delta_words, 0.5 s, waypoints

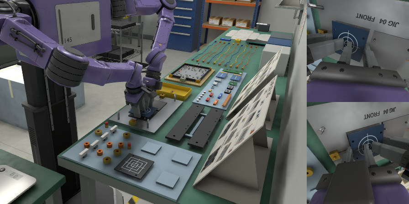R -36 552 1043, 14 94 30, 41 -33 85, 32. L -4 552 1105, -15 94 -30, 41 33 85, 33. Base. Camera 597, 2 44 90, 100 -4 0

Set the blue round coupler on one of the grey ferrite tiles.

R down 8 away 2 tipaway 1 close 2 L left 2 down 8 near 2 tipnear 1 close 2
